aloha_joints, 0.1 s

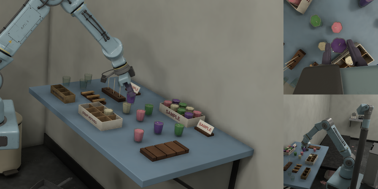R joints -16 33 -20 105 3 19 7, 641 -17 125, 45 -14 -88, -30 -95 0, 38. Torso joints 515. Base. Camera 20 -1760 806, 34 87 -35, 94 -32 11
[-0.276, 0.572, -0.354, 1.837, 0.047, 0.335, 0.127, 0.52, 0.515, 0.000, 0.000, 0.000]

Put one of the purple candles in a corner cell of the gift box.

[-0.477, 0.520, -0.498, 1.978, 0.049, 0.296, 0.281, 0.00, 0.515, 0.000, 0.000, 0.000]
